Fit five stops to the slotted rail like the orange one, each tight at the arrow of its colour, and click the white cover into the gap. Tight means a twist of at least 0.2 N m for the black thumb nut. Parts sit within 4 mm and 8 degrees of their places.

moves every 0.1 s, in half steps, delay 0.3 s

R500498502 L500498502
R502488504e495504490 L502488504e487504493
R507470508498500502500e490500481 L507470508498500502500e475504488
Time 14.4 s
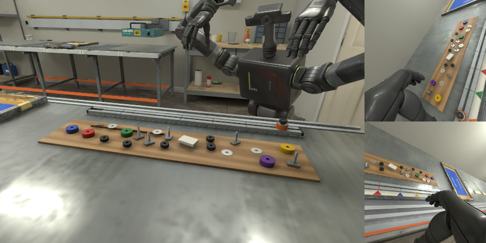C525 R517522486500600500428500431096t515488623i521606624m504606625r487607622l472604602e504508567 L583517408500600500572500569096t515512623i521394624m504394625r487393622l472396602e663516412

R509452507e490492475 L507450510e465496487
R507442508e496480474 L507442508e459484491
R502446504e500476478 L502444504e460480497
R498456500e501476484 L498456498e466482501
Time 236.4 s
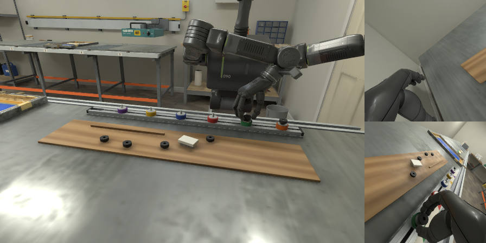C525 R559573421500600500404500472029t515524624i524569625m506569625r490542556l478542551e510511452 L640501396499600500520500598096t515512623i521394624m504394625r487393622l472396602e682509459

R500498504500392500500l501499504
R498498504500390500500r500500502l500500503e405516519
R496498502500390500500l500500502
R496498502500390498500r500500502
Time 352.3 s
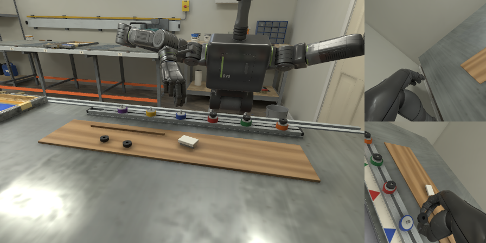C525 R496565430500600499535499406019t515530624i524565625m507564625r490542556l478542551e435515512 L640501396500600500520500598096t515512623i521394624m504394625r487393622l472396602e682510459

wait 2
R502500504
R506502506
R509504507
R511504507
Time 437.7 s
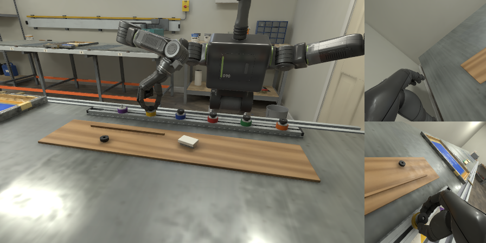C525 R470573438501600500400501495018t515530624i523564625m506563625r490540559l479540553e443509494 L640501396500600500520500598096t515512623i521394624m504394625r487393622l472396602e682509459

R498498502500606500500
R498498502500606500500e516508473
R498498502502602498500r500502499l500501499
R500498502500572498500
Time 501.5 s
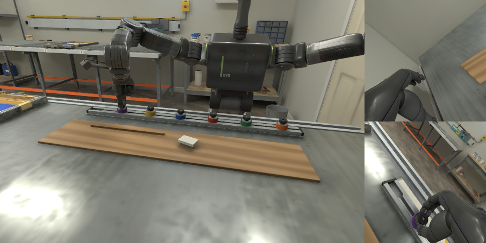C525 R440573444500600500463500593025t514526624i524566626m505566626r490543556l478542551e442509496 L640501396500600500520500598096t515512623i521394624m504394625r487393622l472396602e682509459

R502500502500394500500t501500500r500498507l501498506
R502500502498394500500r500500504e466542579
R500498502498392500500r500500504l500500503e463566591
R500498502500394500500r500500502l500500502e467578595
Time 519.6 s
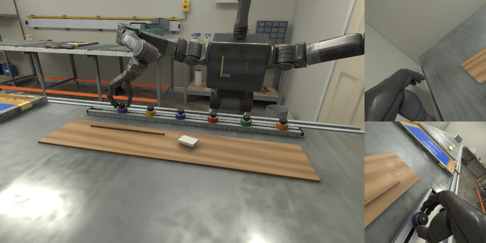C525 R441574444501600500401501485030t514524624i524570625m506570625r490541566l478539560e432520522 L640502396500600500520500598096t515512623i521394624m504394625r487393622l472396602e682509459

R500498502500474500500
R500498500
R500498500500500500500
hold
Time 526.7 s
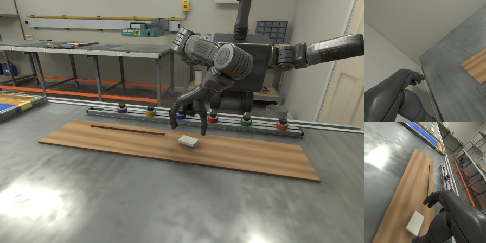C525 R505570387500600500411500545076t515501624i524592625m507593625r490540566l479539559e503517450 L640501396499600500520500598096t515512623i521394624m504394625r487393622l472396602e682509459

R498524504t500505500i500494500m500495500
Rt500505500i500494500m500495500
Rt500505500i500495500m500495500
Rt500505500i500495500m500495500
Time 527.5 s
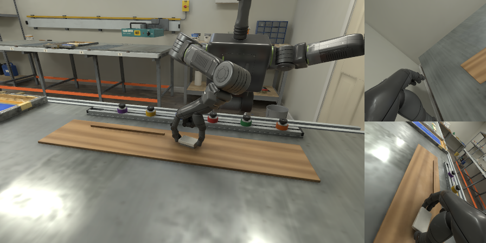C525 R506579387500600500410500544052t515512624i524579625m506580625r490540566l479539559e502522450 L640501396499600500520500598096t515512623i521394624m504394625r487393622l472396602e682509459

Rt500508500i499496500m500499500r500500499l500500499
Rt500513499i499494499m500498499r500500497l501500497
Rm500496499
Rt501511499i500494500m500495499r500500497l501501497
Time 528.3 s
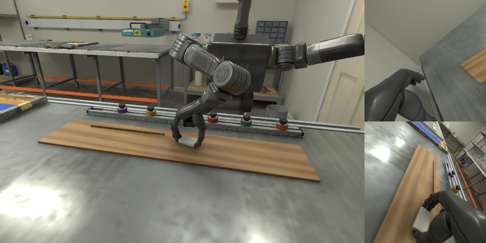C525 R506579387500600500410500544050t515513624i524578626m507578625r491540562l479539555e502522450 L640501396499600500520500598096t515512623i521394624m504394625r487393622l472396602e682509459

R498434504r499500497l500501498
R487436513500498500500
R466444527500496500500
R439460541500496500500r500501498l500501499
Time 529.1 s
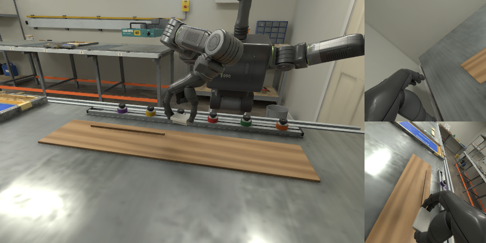C525 R495562394500600500409500541050t515513624i524578626m507578625r490541557l479541551e488509456 L640501396499600500520500598096t515512623i521394624m504394625r487393622l472396602e682509459

R405498565502492500500
R403498566502492500500
R405498565500490500500
R403498566500492500500
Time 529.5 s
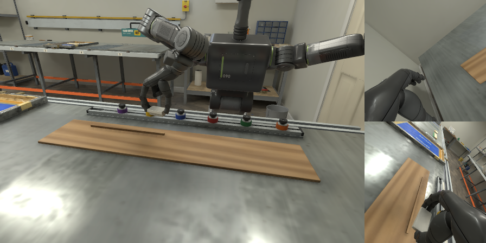C525 R475561407500600500406500535050t515513624i524578626m507578625r490542556l478542551e467502470 L640501396499600500520500598096t515512623i521394624m504394625r487393622l472396602e682509459

R405498565500492500500
R405498565500492500500
R405498565500490500500
R407498563500492502500
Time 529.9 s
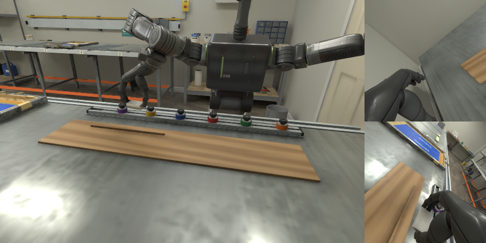C525 R456561420500600500404500529050t515513624i524578626m507578625r490543556l478542551e451502486 L640501396499600500520500598096t515512623i521394624m504394625r487393622l472396602e682509459

R405498565502492502500
R405498565500492500500
R407498565500492500500
R409502563500492500500
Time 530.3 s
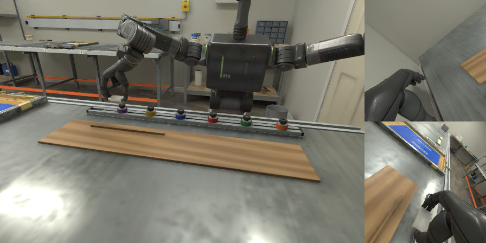C525 R436561433500600500403500523050t515513624i524578626m507578625r490543556l478542551e440507504 L640501396499600500520500598096t515512623i521394624m504394625r487393622l472396602e682509459

R414510559500492502500
R431528547500494502500e480554558
R460548529
R485554513
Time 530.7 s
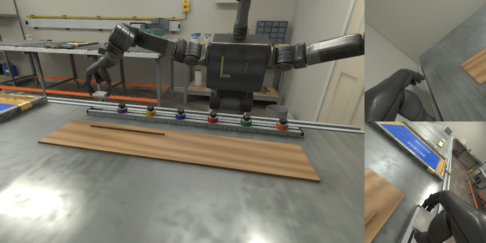C525 R420562444501600500402501518050t515513624i524578626m507578625r490543556l478542551e434513517 L640501396500600500520500598096t515512623i521394624m504394625r487393622l472396602e682509459

R498548504
R500532502
hold
hold
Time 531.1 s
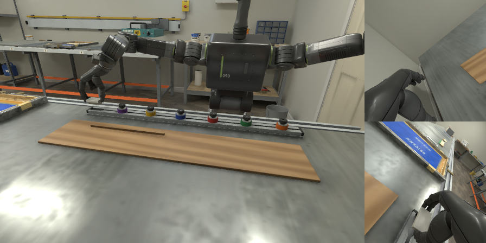C525 R412573449500600500401500516050t515513624i524578626m507578625r490543556l478542551e431523525 L640501396500600500520500598096t515512623i521394624m504394625r487393622l472396602e682509459

hold
hold
R502498500
hold
R502500500500498500500
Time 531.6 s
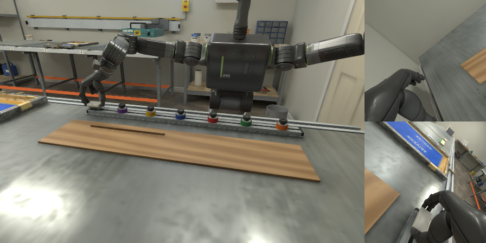C525 R412575450500600500401500516050t515513624i524578626m507578625r490543556l478542551e431523525 L640501396500600500520500598096t515512623i521394624m504394625r487393622l472396602e682509459

R502504500
R504508500
R504508500
R502508500
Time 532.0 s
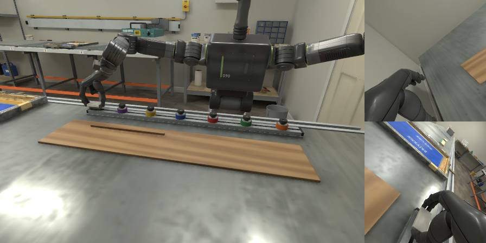C525 R412575449500600500401500515050t515513624i524578626m507578625r490543556l478542551e431523525 L640501396500600500520500598096t515512623i521394624m504394625r487393622l472396602e682509459

R500510502
R500510502
hold
R500498502
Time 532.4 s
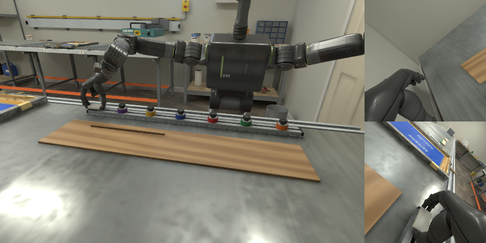C525 R412577449500600500401500515050t515513624i524578626m507578625r490543556l478542551e431524524 L640501396500600500520500598096t515512623i521394624m504394625r487393622l472396602e682509459

R500498500
hold
hold
hold
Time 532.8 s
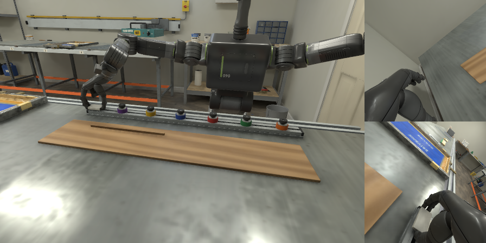C525 R412578449500600500401500515049t514513624i524578626m507577625r490543556l478542551e431524524 L640501396500600500520500598096t515512623i521394624m504394625r487393622l472396602e682509459

hold
R502496500t502508499i500496499m500497499
Rt500502500i500499500m500499500
R500494500t500499500i500501500m500501500
Rt500499500i500501500m500501500
R500492502t500498500i500502500m500502500
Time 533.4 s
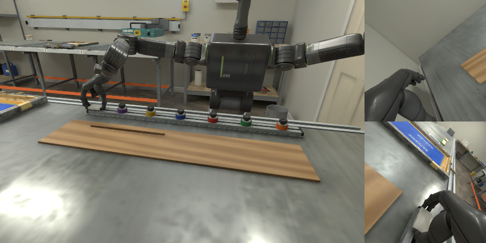C525 R412578449500600500401500515050t515512624i524578625m507578625r490543556l478542551e431524524 L640501396500600500520500598096t515512623i521394624m504394625r487393622l472396602e682509459

R502490502t500498500i500503500m500503500
R502480502t500496500i500505500m500506500r500499502l500499501
R502474502t500498500r500499504l500499503
R500480502l500498506
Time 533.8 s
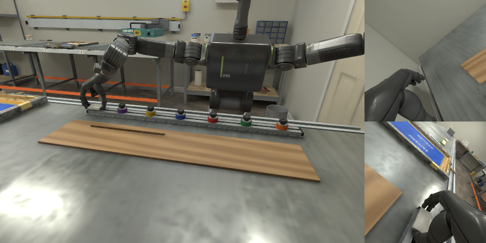C525 R412577449500600500401500515055t514510624i524581626m507580625r490543556l478542551e431524524 L640501396500600500520500598096t515512623i521394624m504394625r487393622l472396602e682509459

R500490502r500499506
Rt501501500l500500502
Rr500499505l501500502
Rr500500502
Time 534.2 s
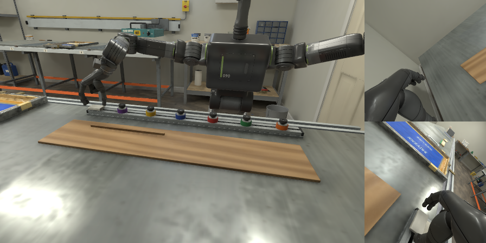C525 R412574449500600500401500515061t514508624i524584625m507585625r490541560l478540555e431523524 L640501396500600500520500598096t515512623i521394624m504394625r487393622l472396602e682509459

Rr500500502
Rl500500502
R502498500
R504498500
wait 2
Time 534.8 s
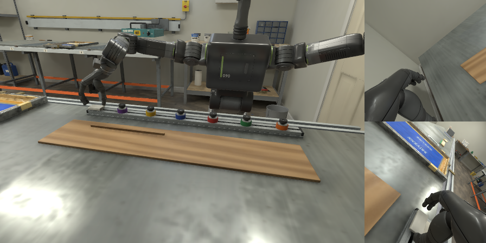C525 R412573449500600500401500515061t515509624i524585625m507585625r490540566l479540558e431523524 L640501396500600500520500598096t515512623i521394624m504394625r487393622l472396602e682509459

hold
R500498506t500506500i500495500m500494500
R503498508t500512500i500489500m500489500
Rt500512500i500488500m500488500
Rt500511500i500488500m500488500
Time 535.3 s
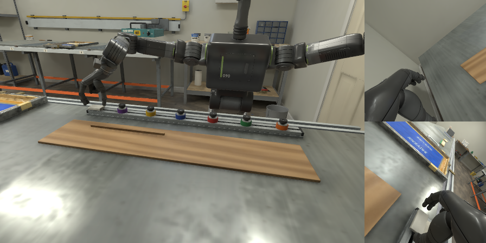C525 R413573449500600500401500515060t515509624i524584625m507585625r490540566l478540559e431523524 L640501396500600500520500598096t515512623i521394624m504394625r487393622l472396602e682509459

Rt500510500i500487500m500488500
Rt500509500i500487500m500488500
Rt500510500i500494500m500495500
Rt500504500i499496500m500495500
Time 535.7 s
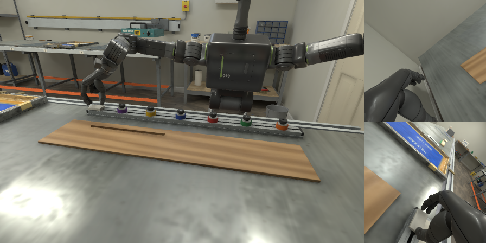C525 R413573449500600500401500515032t515523624i524570626m507570625r490540566l478540559e431523525 L640501396500600500520500598096t515512623i521394624m504394625r487393622l472396602e682509459

R500502502t500504500
R500506502t500501499i499497499m500498499
R500510502t500501500i500499500m500499500
R502510502t500502500i500499500m500499500
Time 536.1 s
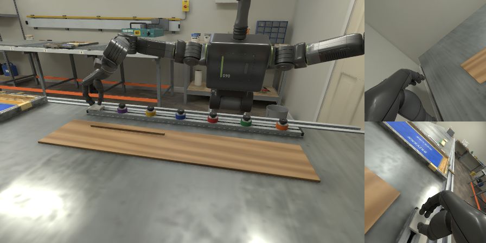C525 R413574449500600500401500515014t515532625i524561626m507561626r490540566l478540559e431523525 L640501396500600500520500598096t515512623i521394624m504394625r487393622l472396602e682509459

R502510502t500506499i500497499m500497499r500500499l500500499
R500514502t501509497i500496498m499495498r500500497l501500497
R500518502t500507498i500496499m499497499
R498522504t501504499i500499500m500499500r500500497
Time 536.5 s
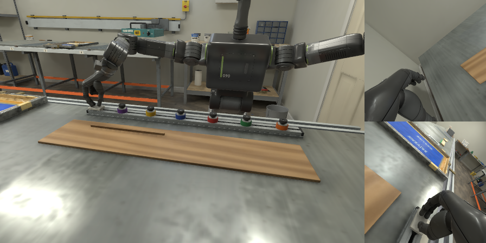C525 R413575449500600500401500515010t515534624i523559626m507559625r490540566l478540559e431524525 L640501396500600500520500598096t515512623i521394624m504394625r487393622l472396602e682509459

R496526504r500500497l500500498
R496528504m500501500l500500498
Rt501501500i500501500m500502500r500501498
Rt500500501m500502501l500501499
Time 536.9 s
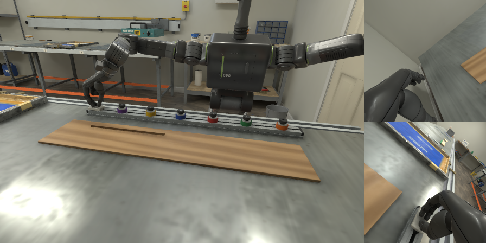C525 R413576449499600499401500515004t515537623i523556624m506556624r490540562l479540556e431524525 L640502396499600500520500598096t515512623i521394624m504394625r487393622l472396602e682509459

hold
R496502498500500500500t501502500m500499500r499500500l500500501 L494498498
Rr499500500l501500500
Rr500501499
Rl500500499
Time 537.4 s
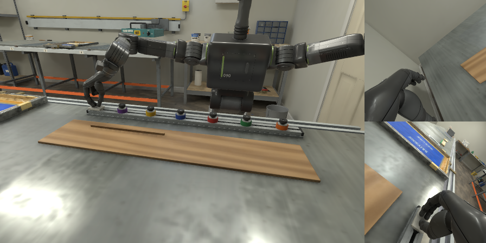C525 R414576449500600498401500515004t515538623i523557624m506557624r491541560l479541554e431524525 L640502397499600500520500598096t515512623i521394624m504394625r487393622l472396602e682509459

hold
Rl500500499
Rt501495501i501504501m500505501r500498507l500499506
R498486502502500500500t501488501i501510501m500510501
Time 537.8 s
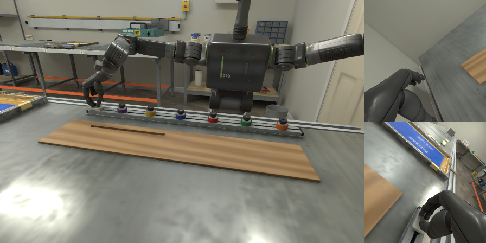C525 R413576448500600498401500515003t514538623i523557624m506556624r490542559l479540554e431524525 L640502396500600500520500598096t515512623i521394624m504394625r487393622l472396602e682509459

R498462502504500500500t502479501i501515501m500515501
R500438504t501479500i500518500m500517500
R505426508t500482500i500518500m500518500
R508424519t499485500i499517500m500518500
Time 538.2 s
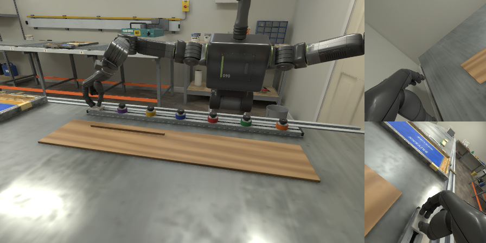C525 R413573448500600500401500515023t515527624i524566625m506565625r490540566l478539559e431523524 L639502396500600500520500598096t515512623i521394624m504394625r487393622l472396602e682509459

R508426531i500512500
R509430543t500494500m500507500
R510436549i500502500
R509448541e502492526
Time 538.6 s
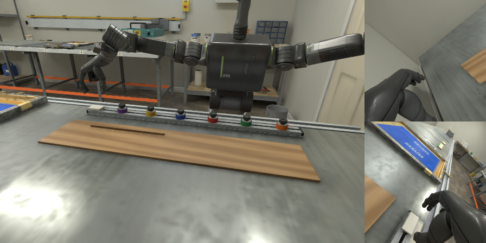C525 R414558452500600500401500514065t515507624i524587626m506587625r490540566l478539560e431522527 L640501396500600500520500598096t515512623i521394624m504394625r487393622l472396602e682509459

R506462532e504482520
R503478518e503484512
hold
R500498502
